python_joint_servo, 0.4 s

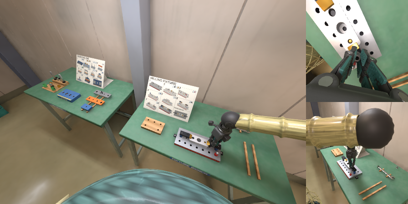R joints 108 59 48 127 -99 -64 -147, 553 -277 953, 0 0 -100, 55 -84 0, 12. Torso joints 791. Base. Camera 129 19 1643, 69 17 -70, 24 -97 0
arm.servo_j([1.877, 1.035, 0.842, 2.221, -1.729, -1.113, -2.558])
arm.gripper.move(0.012)
torso.move(0.791)
base.move(0.000, 0.000, 0.000)

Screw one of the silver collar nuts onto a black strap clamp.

arm.servo_j([1.842, 1.051, 0.884, 2.217, -1.735, -1.131, -1.792])
arm.gripper.move(0.008)
torso.move(0.790)
